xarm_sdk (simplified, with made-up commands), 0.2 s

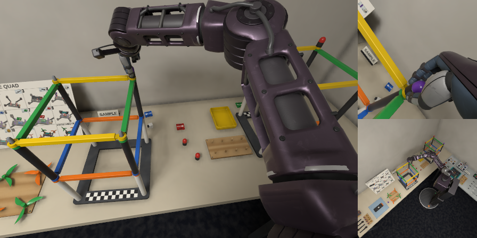R 651 -82 1164, 6 -5 -100, 100 0 6, 12, tips 12 26 104, 20 49 105, 6 53 105, -8 36 47, -18 35 43. Base. Head -23 47. Camera 122 -32 1481, 63 -26 -73, -39 -92 0
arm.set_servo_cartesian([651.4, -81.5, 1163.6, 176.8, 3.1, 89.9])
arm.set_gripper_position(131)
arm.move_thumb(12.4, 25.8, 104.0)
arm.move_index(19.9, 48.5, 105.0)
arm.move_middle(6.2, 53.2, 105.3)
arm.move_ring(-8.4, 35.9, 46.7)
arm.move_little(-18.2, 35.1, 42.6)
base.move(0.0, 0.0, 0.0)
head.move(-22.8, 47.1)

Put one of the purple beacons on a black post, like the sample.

arm.set_servo_cartesian([651.9, -82.1, 1151.9, 177.3, 3.2, 89.9])
arm.set_gripper_position(0)
arm.move_thumb(14.6, 42.8, 98.4)
arm.move_index(18.5, 42.0, 102.7)
arm.move_middle(5.3, 42.6, 101.3)
arm.move_ring(-8.9, 35.4, 47.1)
arm.move_little(-17.7, 34.3, 43.4)
base.move(0.0, 0.1, 0.0)
head.move(-22.8, 47.2)
